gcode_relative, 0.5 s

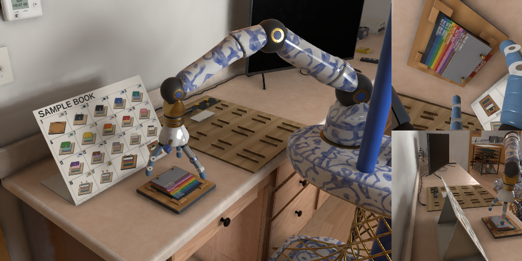R 402 475 843, 2 0 -100, 100 2 2, 142, tips 0 -112 126, 70 40 147, -69 40 147. Base. Camera -313 1235 1492, 57 -69 -45, -77 -64 1

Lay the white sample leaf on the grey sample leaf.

G91 G1 X4.9 Y-13.0 Z1.5 A-0.3 B0.5 C-0.3 S142.1
